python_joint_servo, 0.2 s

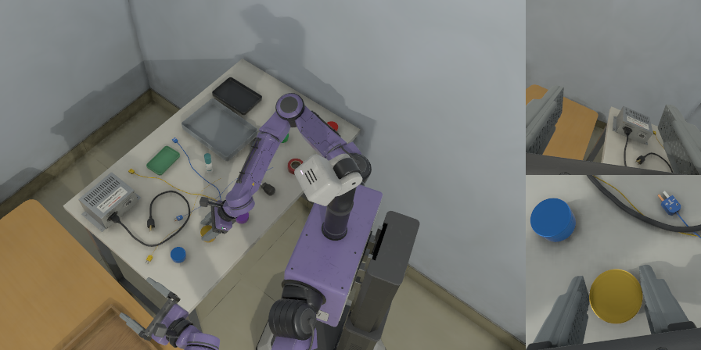R joints 98 35 65 122 30 64 58, 476 -18 45, 51 29 -81, 49 -87 0, 51. L joints 141 128 73 144 70 51 9, 432 373 379, 97 -25 -7, -23 -94 25, 94. Torso joints 694. Base. Camera -55 712 1669, 23 -52 -83, -92 -39 -1
right.servo_j([1.712, 0.605, 1.139, 2.131, 0.525, 1.114, 1.018])
right.gripper.move(0.051)
left.servo_j([2.469, 2.236, 1.276, 2.506, 1.221, 0.885, 0.152])
left.gripper.move(0.094)
torso.move(0.694)
base.move(0.000, 0.000, 0.000)

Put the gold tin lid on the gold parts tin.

right.servo_j([1.709, 0.603, 1.138, 2.129, 0.521, 1.114, 1.021])
right.gripper.move(0.041)
left.servo_j([2.469, 2.237, 1.276, 2.506, 1.222, 0.884, 0.151])
